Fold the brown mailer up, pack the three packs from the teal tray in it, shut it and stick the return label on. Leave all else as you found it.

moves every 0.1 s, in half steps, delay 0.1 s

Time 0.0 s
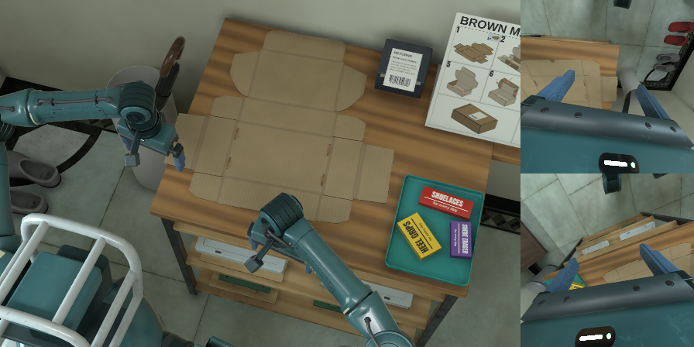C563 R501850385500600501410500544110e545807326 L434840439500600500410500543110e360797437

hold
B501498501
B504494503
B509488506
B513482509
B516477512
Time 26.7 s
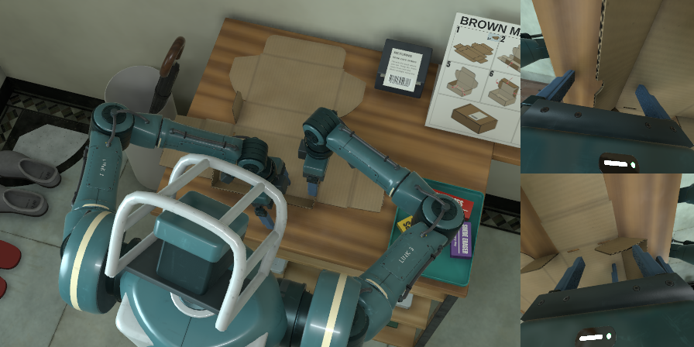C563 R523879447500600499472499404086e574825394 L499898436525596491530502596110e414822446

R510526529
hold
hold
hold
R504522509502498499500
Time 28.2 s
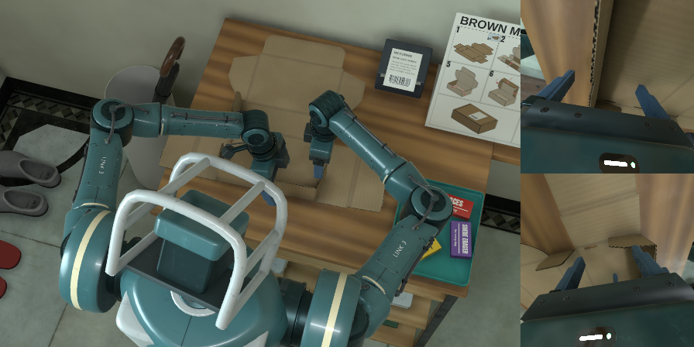C563 R526881458500600499474499403085e570825398 L499892451523596487526507596110e415820447

L501522515
R501512497 L501530502
R501508497 L500534500
R502496499 L500526500
R505482506502500499504
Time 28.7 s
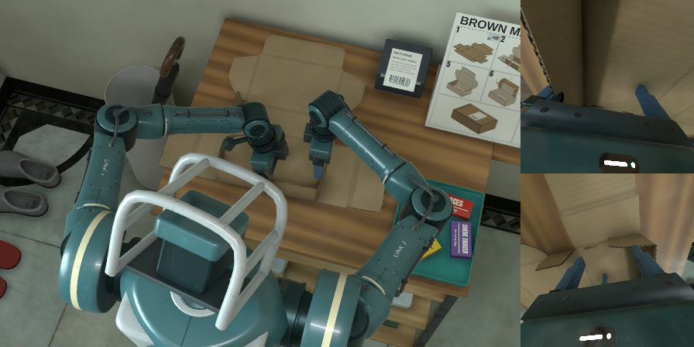C563 R526880457500600500474500403085e570825398 L498897456524596488526505596110e416823446

R514466538
R524460571500500500504
R526474592
R526494597
R521514583
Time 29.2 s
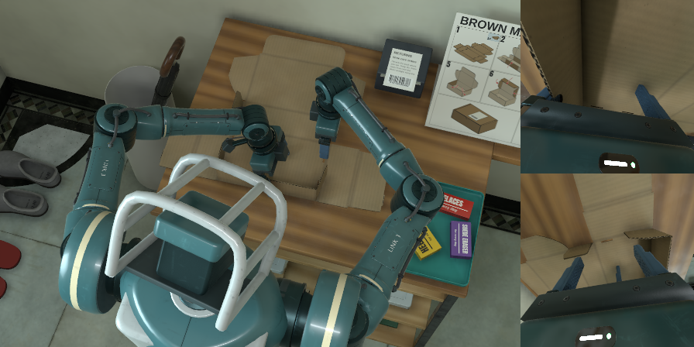C563 R530873470500600500474500403091e563820404 L499897457524597490526503597110e416823446

R518528567
R516540555
R510566533
R504588512
R502566504
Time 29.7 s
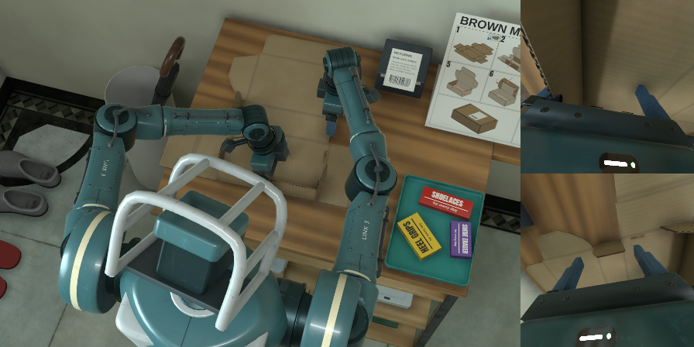C563 R534881486500600500474500403091e542821412 L499897457524597491526503597110e416823446

R499526503
hold
hold
hold
hold
R502504504
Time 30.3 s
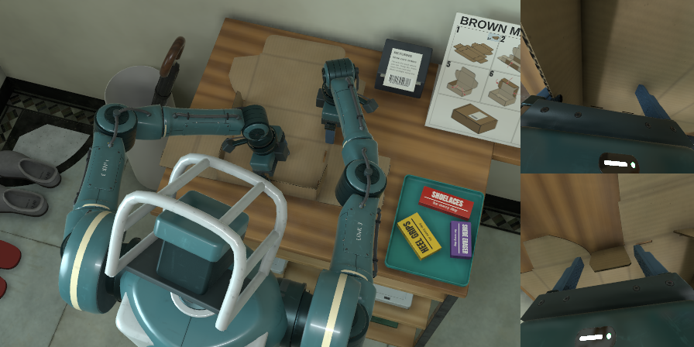C563 R534889486500600501474501403091e539824412 L499897457524597491526503597110e416823446

R502506504
R502504504
hold
hold
hold
R498508492500498500497
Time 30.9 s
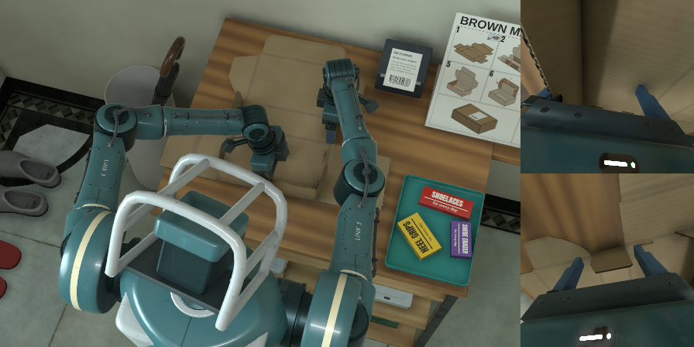C563 R535889486500600501474501403091e538824412 L499897457524597491526503597110e416823446

R496514482
R497512481
R496504487
R496492488e527492496
R496484484
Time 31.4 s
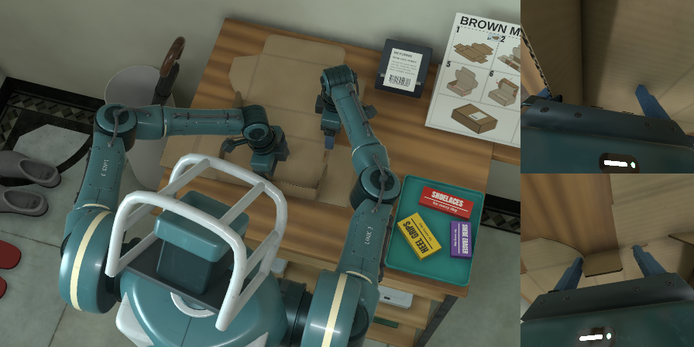C563 R534890483501600501475502403088e547827410 L499897457524597491526503597110e416823446

R496478478496500502497
R492476470
R490478462490500503500
R489480456486500503500
R488486453482500504500
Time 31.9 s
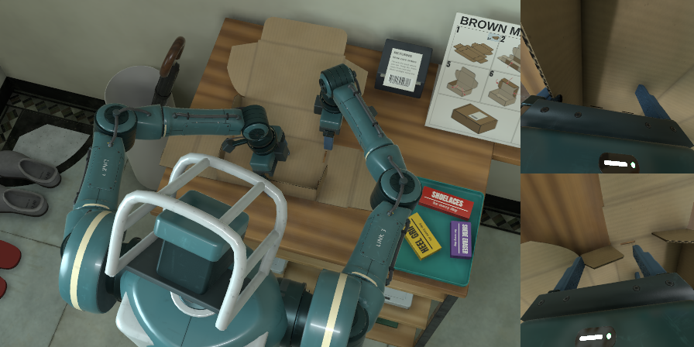C563 R532883478500600502475502403087e557823407 L499897457524597491526503596110e416823446

R486492449480500505500
R488502448484498504500
R489510450488498504500
R487518451488500504500
R485524456490500503500
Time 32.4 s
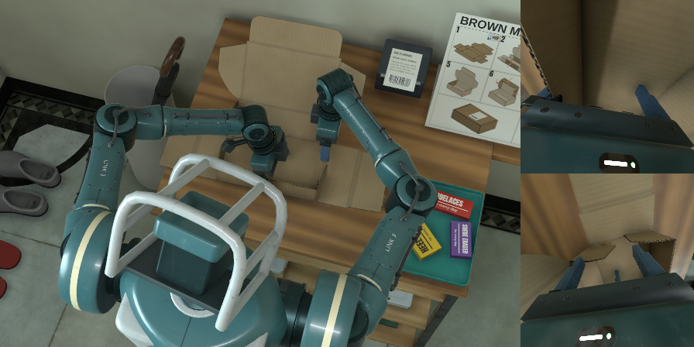C563 R529878466498600495475494403086e564823403 L499897457524597491526503596110e416823446

R486530462496500500500
R488530470500500500500e516508488
R491526482e508506494 Le508506498
hold
hold
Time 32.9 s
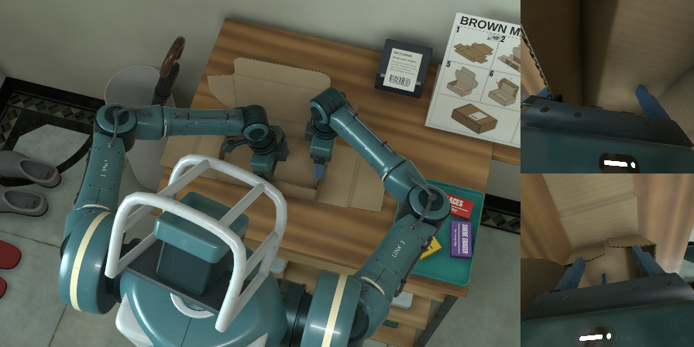C563 R526880457499600496475496403085e569825399 L499897457524597491526503596110e416823446

hold
R498522501498498501497
R492528502506498499500
R487530502506498499491
R482530500
